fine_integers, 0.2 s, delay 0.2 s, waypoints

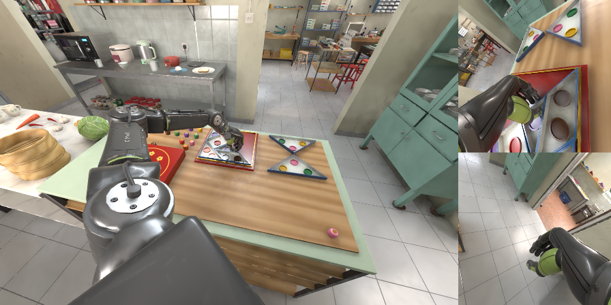R 288 -445 186, 0 0 -100, 97 -25 0, 15, tips 15 32 125, 21 62 125, 4 62 125, -12 62 122, -27 64 109. L 488 487 44, -1 4 -100, -96 26 2, 14, tips 15 -33 124, 22 -63 125, 5 -61 125, -12 -60 122, -27 -63 110. Base. Head 49 43. Camera 75 62 569, 49 55 -68, 75 -66 0
28780,-44475,18602,-24850,-19164,29,1503,1502,3175,12464,2099,6157,12508,404,6199,12514,-1249,6224,12191,-2734,6436,10949,48835,48693,4424,-18938,24850,565,1397,1511,-3283,12392,2189,-6261,12521,453,-6099,12491,-1232,-5965,12163,-2719,-6343,10993,0,0,0,8467,7493

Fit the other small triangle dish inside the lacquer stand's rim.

28771,-44445,18618,-24836,-19153,24,1472,1505,3177,12467,2098,6229,12530,405,6120,12564,-1249,6264,12185,-2729,6432,10951,49081,48664,4603,-18938,24843,565,1522,1520,-3193,12395,2153,-6279,12485,455,-6171,12496,-1233,-6144,12163,-2719,-6488,11009,2,0,0,8456,7494
